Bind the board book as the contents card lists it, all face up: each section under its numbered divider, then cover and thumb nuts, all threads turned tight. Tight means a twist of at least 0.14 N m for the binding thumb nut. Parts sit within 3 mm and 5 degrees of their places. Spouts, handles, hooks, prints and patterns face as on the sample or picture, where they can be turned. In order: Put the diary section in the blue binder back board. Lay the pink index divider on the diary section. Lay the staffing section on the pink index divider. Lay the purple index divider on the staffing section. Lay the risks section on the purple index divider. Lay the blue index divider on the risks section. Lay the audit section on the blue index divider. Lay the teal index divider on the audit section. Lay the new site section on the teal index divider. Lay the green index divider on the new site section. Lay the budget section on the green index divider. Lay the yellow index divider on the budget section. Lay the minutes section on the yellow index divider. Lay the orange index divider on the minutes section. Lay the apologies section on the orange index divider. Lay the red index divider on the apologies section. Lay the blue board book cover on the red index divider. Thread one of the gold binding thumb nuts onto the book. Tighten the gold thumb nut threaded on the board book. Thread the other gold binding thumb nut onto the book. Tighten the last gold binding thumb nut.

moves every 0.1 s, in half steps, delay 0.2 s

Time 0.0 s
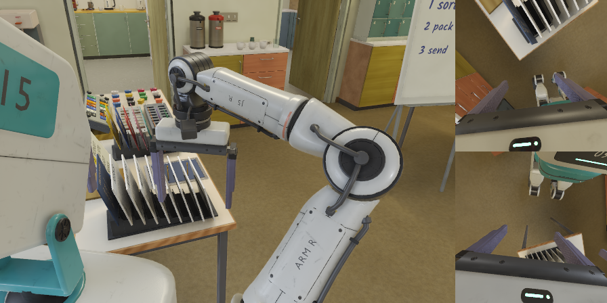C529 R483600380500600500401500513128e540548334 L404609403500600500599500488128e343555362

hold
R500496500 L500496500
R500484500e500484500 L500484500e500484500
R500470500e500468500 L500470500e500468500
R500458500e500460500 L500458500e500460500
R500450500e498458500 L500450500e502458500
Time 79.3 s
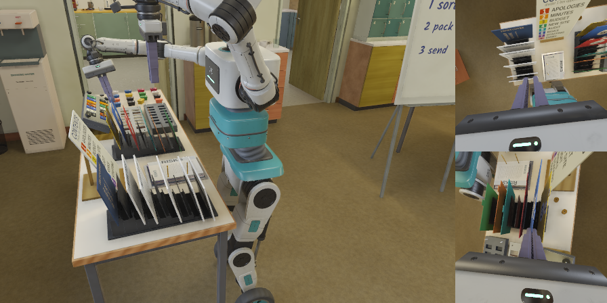C529 R370625593532591475408524468002e420573630 L444569485500600500466500594013e501518439

R510460419485518490500
R510476398485520488500
R515490389486522484500
R522496388484522482500
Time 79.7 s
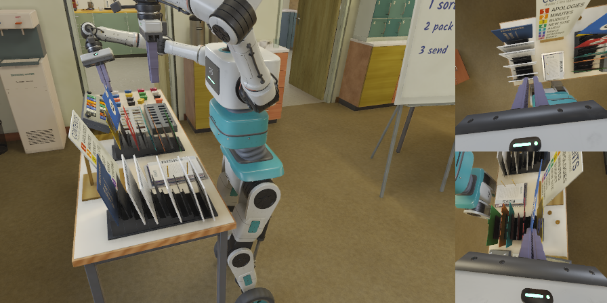C529 R372612584531588464406524476002e420569630 L444569485500600500466500594013e501518439

R533500393484522480500
R546500403483522478500
R562502423483522476500
R577504445483522474500
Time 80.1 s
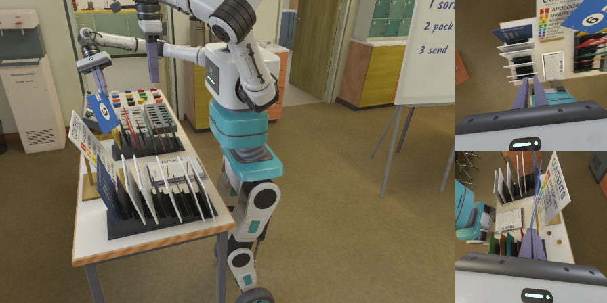C529 R376610560534579449406533488002e419573627 L444569485500600500466500594013e501518439

R591504465483520472500e534528569
R599504480485518470500
R604504488485518470500
R606506491485518470500
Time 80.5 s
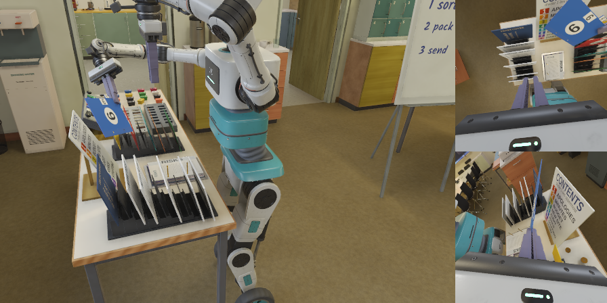C529 R394610543539563433415552499002e424580637 L444569485500600500466500594013e501519439

R606508493486518468500
R604510492486518468500
R601514494485518470500
R597518496485518472500
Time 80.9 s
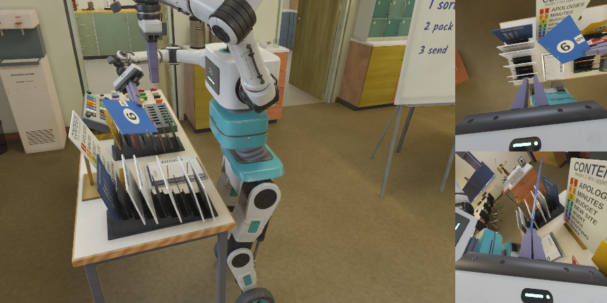C529 R417611540541546421429571504002e435586653 L444569485500600500466500594013e501519439

R593524497487518472500
R588530503489518473500
R582536508489516474500
R575542513489516474500
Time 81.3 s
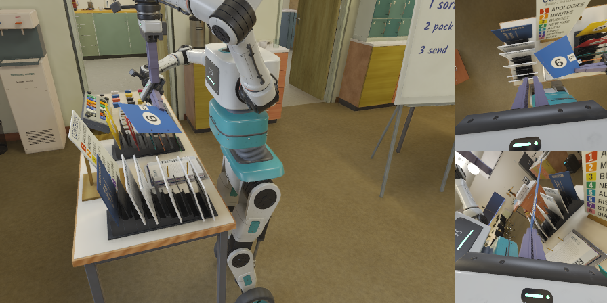C529 R436614539538530412445583505002e450587664 L444569485500600500466500594013e501519439

R568548518491516477500
R560556521493518477500
R549564524493518477500
R539572527493518477500
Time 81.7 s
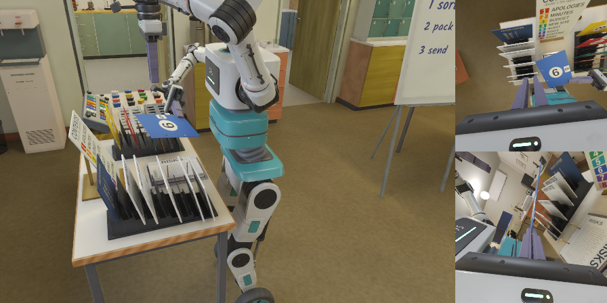C529 R456624542528514405466594503002e461586671 L444569485500600500466500594013e501519439

R523582527495520477500
R505594525497522475500
R493590521499520478500e492550485
R486578516500514484500
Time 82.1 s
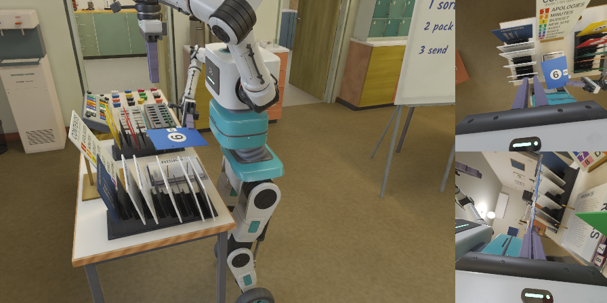C529 R464641547514504401485599502002e464590671 L444569485500600500466500594013e501519439

R485558510499510490500
R491538507501506494500
R496520503
hold
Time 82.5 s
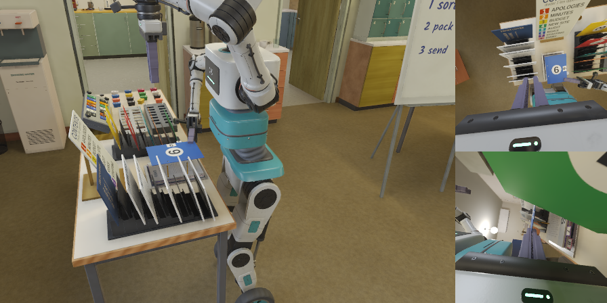C529 R462658551502501400499600501002e463600668 L444569485500600500466500594013e501519439

hold
hold
R500502500
R502504500
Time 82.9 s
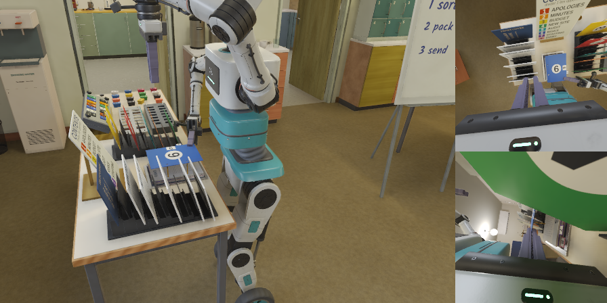C529 R461660552501502400499600502002e463602667 L444569485500600500466500594013e501519439

R502504500
R500506500
R500506500
R500506500
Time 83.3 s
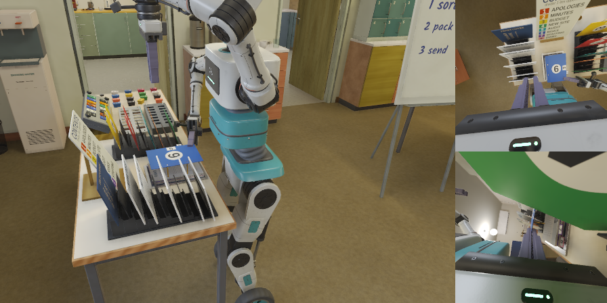C529 R462661552502502400499600502002e463602667 L444569485500600500466500594013e501519439

R500510500
R500512500
R500510500502502502500
R500512500508502503500
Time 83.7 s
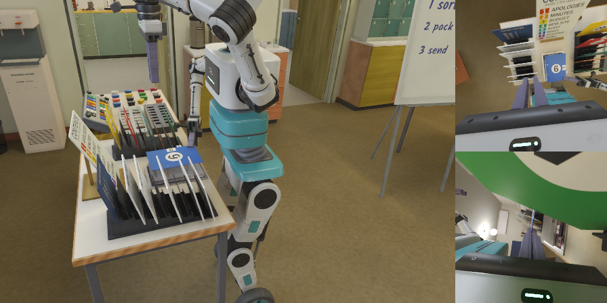C529 R461663552502502400499600502002e463603667 L444569485500600500466500594013e501519439

R500516500512500503500
R500518500511498505500
R500518500511500505500
R500518500512500503500
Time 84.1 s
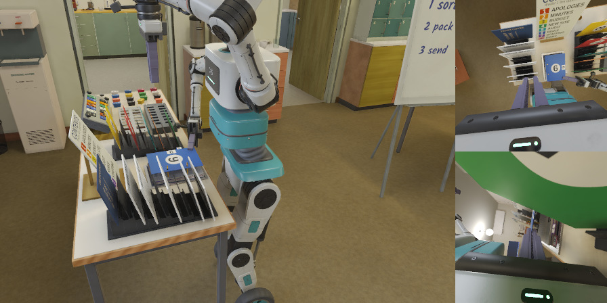C529 R461666552501507400497600507002e463603667 L444569485500600500466500594013e501519439

R502514498510500503500
R500510498506500503500
hold
hold
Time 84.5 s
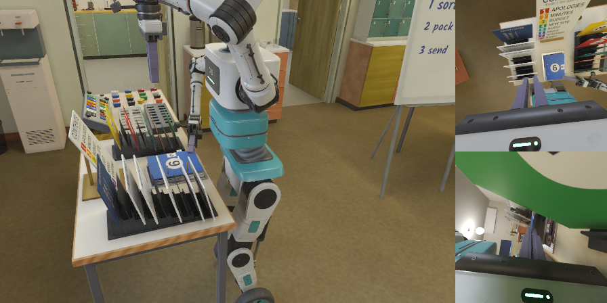C529 R462670551501515401494599515002e463602667 L444569485500600500466500594013e501519439

hold
R502500500500500500517
hold
R500500500
hold
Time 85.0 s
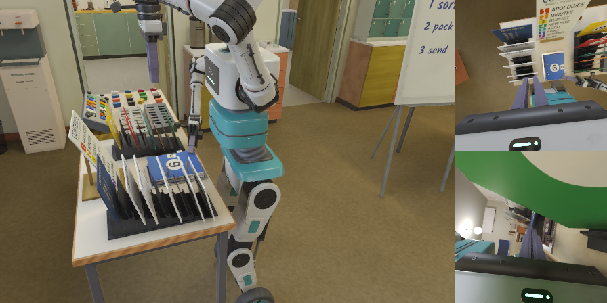C529 R462670551501516401493598516002e463602667 L444569485500600500466500594013e501519439

hold
hold
R499500508502500500500
R498502520
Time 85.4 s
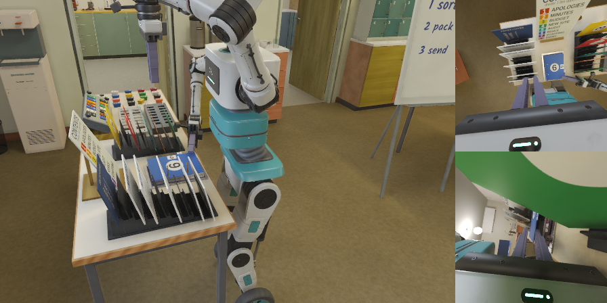C529 R462670551501516401494598516019e463602667 L444569485500600500466500594013e501519439

R496504532502500500500
R493502543
R495496542502498500500
R500492532502496502500
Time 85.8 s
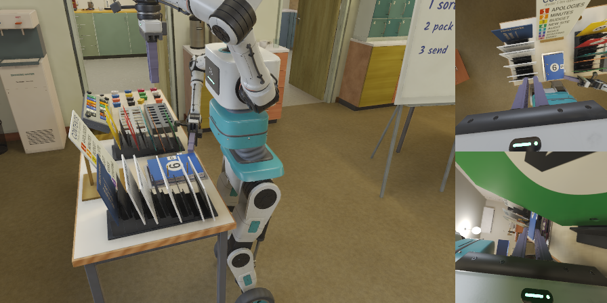C529 R461671557501518402493598518019e464600668 L444569485500600500466500594013e501519439

R508482515499492506500
R521466494501482510500
R531452478502474514500
R536444466502470518500
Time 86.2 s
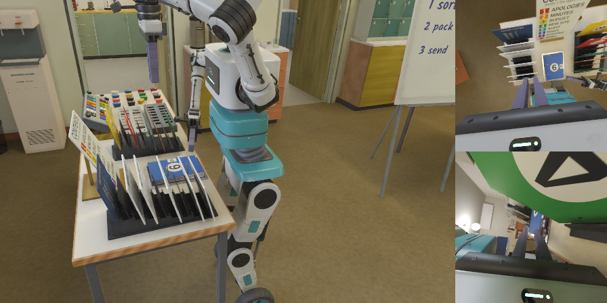C529 R462668562505519402489598518019e465594671 L444569485500600500466500594013e501519439

R535440460502470520500
R529440457502470518500
R521440456502468518500
R511440455504468521500
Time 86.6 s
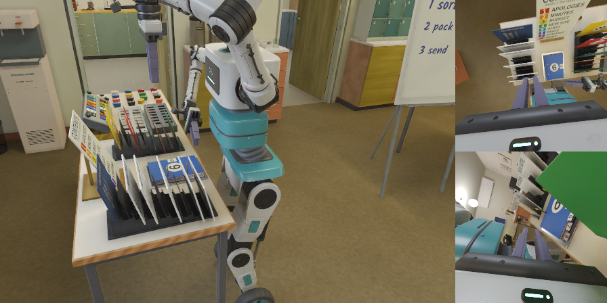C529 R470655554524523406472595516019e464588672 L444569485500600500466500594013e501519439

R504444454506470521500
R496450453506470521500
R488460452506472521500e434520460
R480470447507474523500
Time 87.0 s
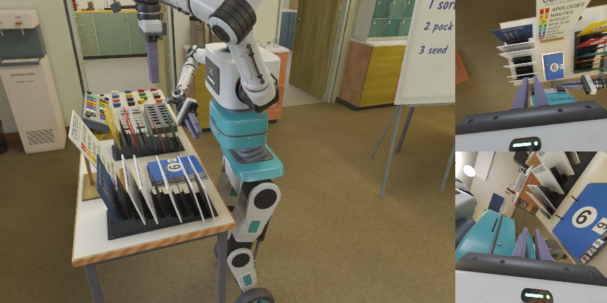C529 R471642544542531414454588510019e460589669 L444569485500600500466500594013e501519439

R477480443509474523500
R473488440509474525500
R473494440507476525500
R475498441507478525500
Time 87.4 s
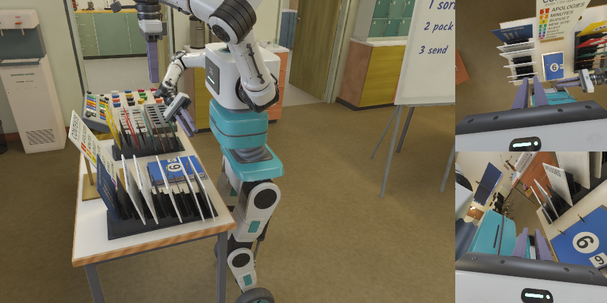C529 R467636532552545427437578503019e442593658 L444569485500600499466500594013e501518439

R479498443509478527500
R485498444509478527500
R489498444509478527500e449466401
R493498445509478527500e458460400
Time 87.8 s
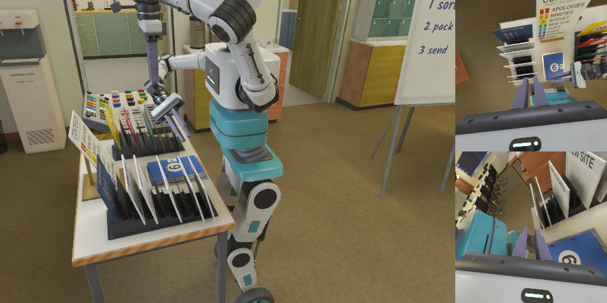C529 R462635519554560440423563494019e425592637 L444569485500600499466500594013e501518439

R492496447509478527500
R492496449509478527500
R492498449509478527500
R490500446509478527500
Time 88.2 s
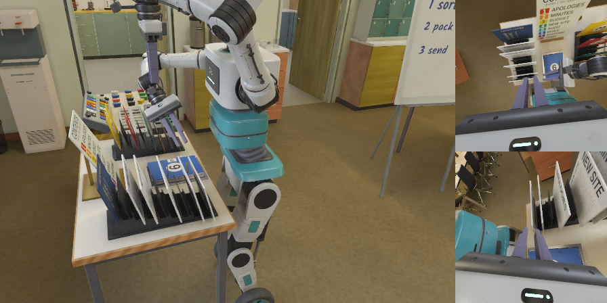C529 R460635507549574455413547484019e416584615 L444569485500600500466500594013e501519439

R490502450507480527500
R493506459505482523500
R497514471504488517500
R500524482503492510500
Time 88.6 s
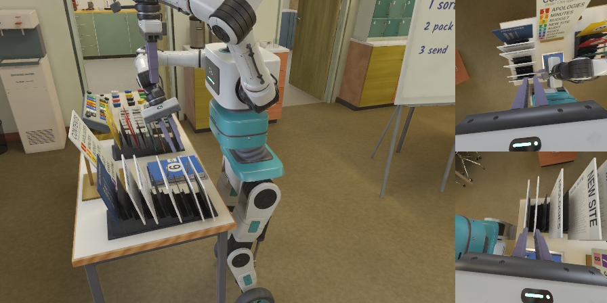C529 R458635497540585466409532473019e414576593 L444569485500600500466500594013e501519439

R505536493501496506500
R510550501
R512546503
R510534503
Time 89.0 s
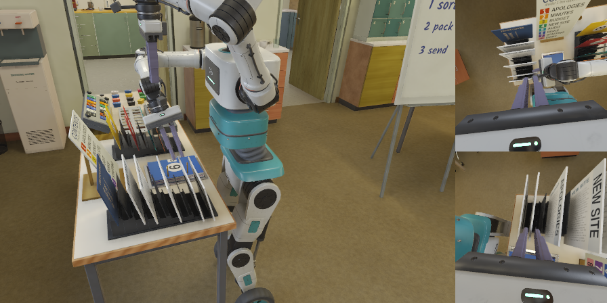C529 R458642492534589471409524467019e415576584 L444569485500600500466500594013e501519439

R504518502
R502508500
R500502500
hold
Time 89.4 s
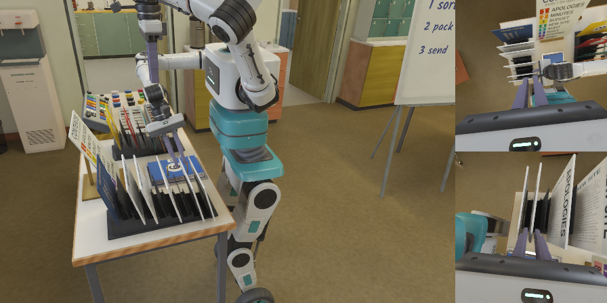C529 R460648493534589471409524467019e415580584 L444569485500600500466500594013e501519439

hold
R500500500500500500482
hold
hold
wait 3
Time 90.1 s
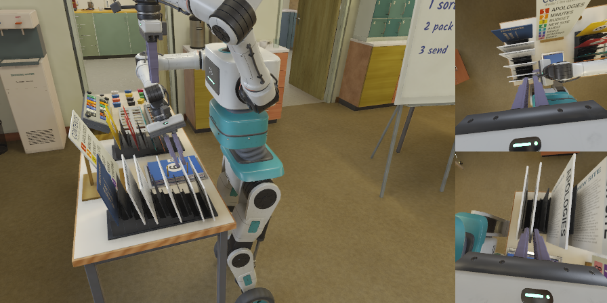C529 R460648493534589471409524467005e415580584 L444569485500600500466500594013e501519439

R498492500
R494478497
R492464497
R490452497498500500500
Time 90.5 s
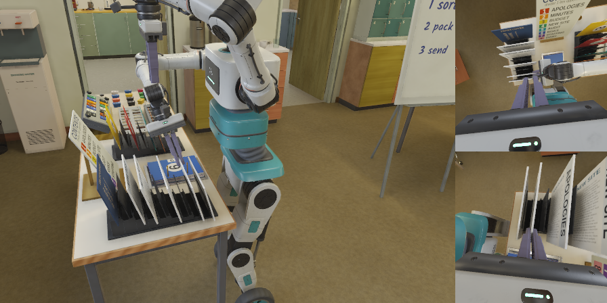C529 R460647493534589471409524467004e415579584 L444569485500600500466500594013e501519439

R488454501495500495500
R487466507491502489500
R482474514486504482500
R477474521481506478500
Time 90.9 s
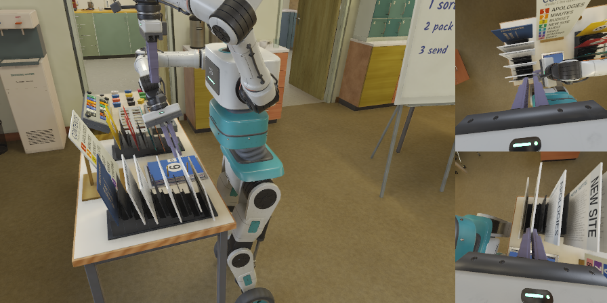C529 R458637493536588469409526466004e415576586 L445569485500600500466500594013e501519439

R470474529477508473500
R463472536479510473500
R459470541481514472500
R454468545485516472500
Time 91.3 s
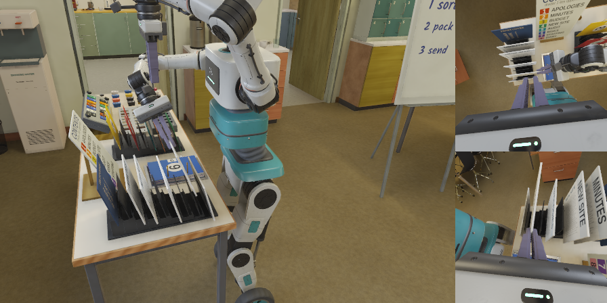C529 R452632498549574454413537466004e414584602 L444569485500600500466500594013e501519439

R458466549487518472500e522520581
R466468552489518473500
R482474552489520473500
R500480550491520471500
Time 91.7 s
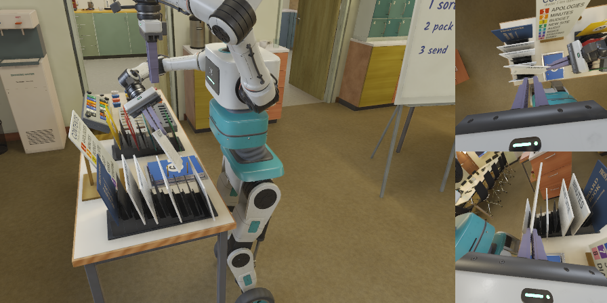C529 R442624509556556439418551473004e418591621 L444569485500600500466500594013e501519439

R516484548491520471500
R527488548491520471500
R536492549491518471500
R543494547491518471500
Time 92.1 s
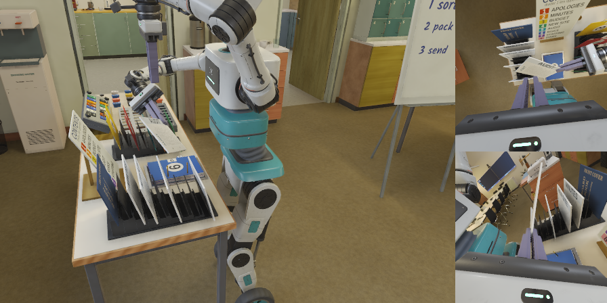C529 R443620520555539426428566481004e427595639 L444569485500600500466500594013e501519439

R543496543491520471500
R543496543493520471500
R541500543493520471500
R537508541493520473500
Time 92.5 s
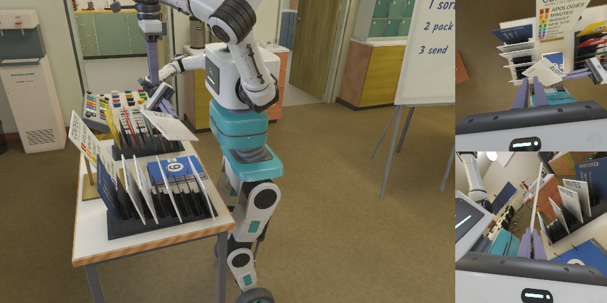C529 R452619530549522415442580487004e442597656 L444569485500600500466500594013e501519439

R536518539493520473500
R532528536495522473500
R528542534497524473500
R522556531497524473500
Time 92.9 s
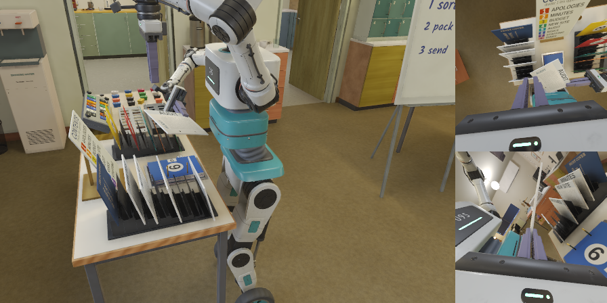C529 R460621539537508407458590491004e457592668 L444569485500600500466500594013e501519439

R517566528497524475500
R509576525499524476500
R501582522501524476500
R491586521501524478500
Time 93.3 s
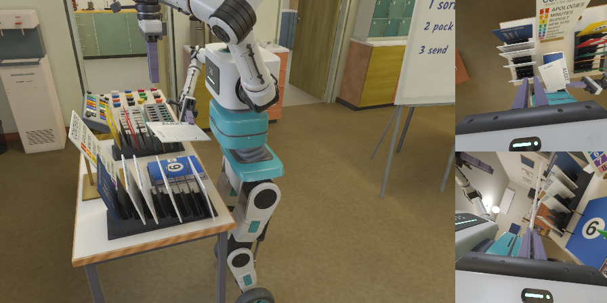C529 R465634546518500402477597495004e464589671 L444569485500600500466500594013e501519439

R486584518502522480500
R486574514504518482500e503538488
R489556509503512488500
R493536505503506494500
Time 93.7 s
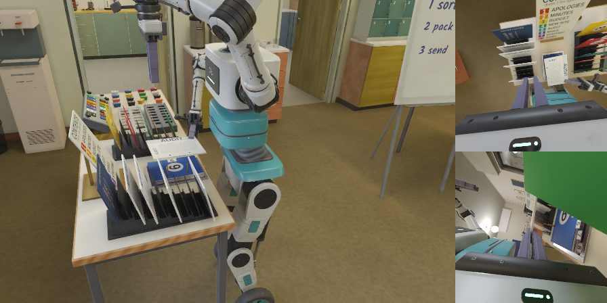C529 R463653551500499400493600499004e467598670 L444569485500600500466500594013e501519439

R498520502
R498506500500502500500
hold
hold
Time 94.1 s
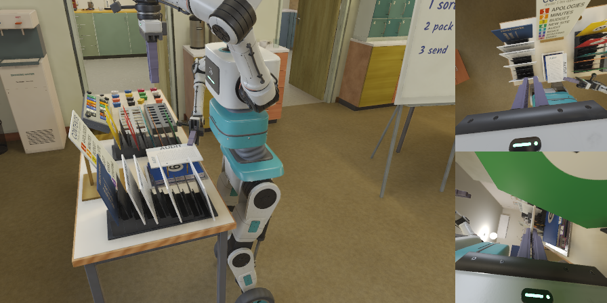C529 R461660552496500400497600500004e467603668 L444569485500600500466500594013e501518439

hold
R502502498
R502504498498500500500
R502504500
R502506500
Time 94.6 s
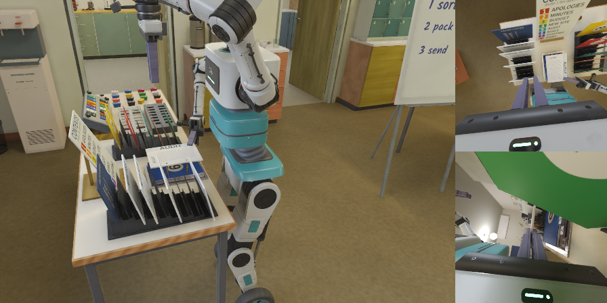C529 R461660551495500400497600500004e467604668 L444569485500600500466500594013e501518439

R500506500
R500506500
R500508500
R500510500
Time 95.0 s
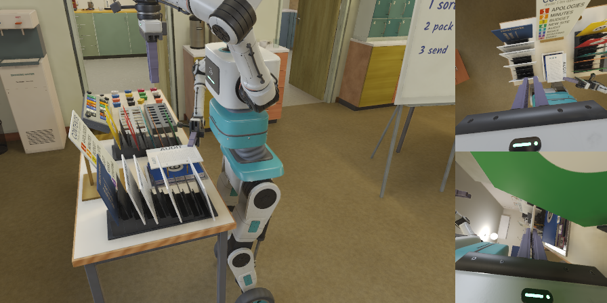C529 R462661551495499400497600499004e468605668 L444569485500600500466500594013e501518439

R500512500504500500500
R500514500508500501500
R500514500510500503500
R500516498511500505500
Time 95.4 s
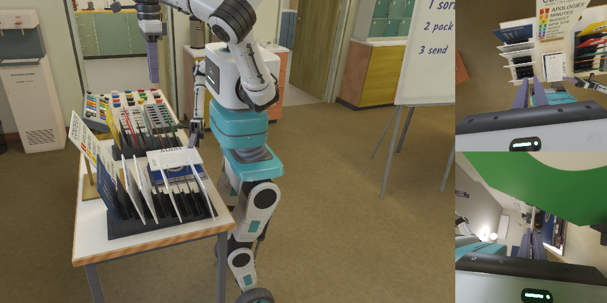C529 R462664551495500400497600501004e468606667 L444569485500600500466500594013e501518439

R500518498511500505500
R500516498511500505500
R500512500510500503500
R500508500
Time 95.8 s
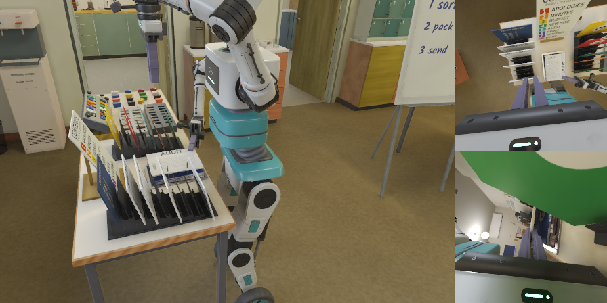C529 R462667551495508400495600508004e468605668 L444569485500600500466500594013e501518439

R500504500502500500500
hold
hold
hold
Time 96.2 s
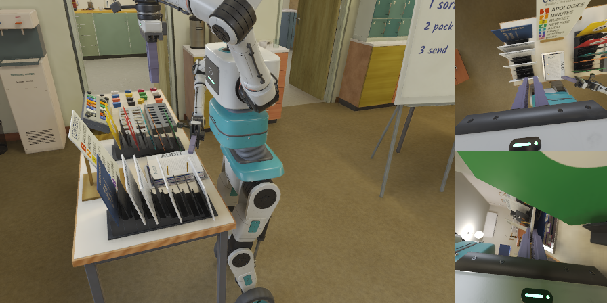C529 R462669551495513401493599514004e468604668 L444569485500600500466500594013e501518439

R500500500500500502514
hold
hold
hold
hold
